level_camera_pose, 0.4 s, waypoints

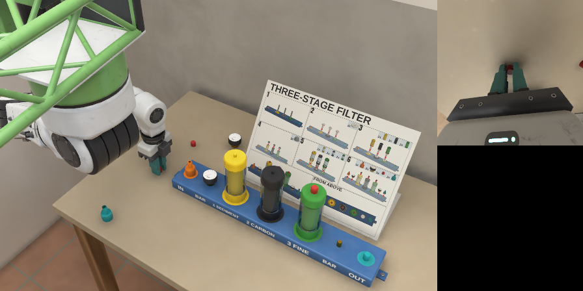R -212 987 983, 0 100 0, 57 0 82, 16. Base. Camera 1002, -2 68 74, 100 3 0
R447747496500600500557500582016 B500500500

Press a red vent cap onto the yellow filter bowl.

R447743495500600500557500582007
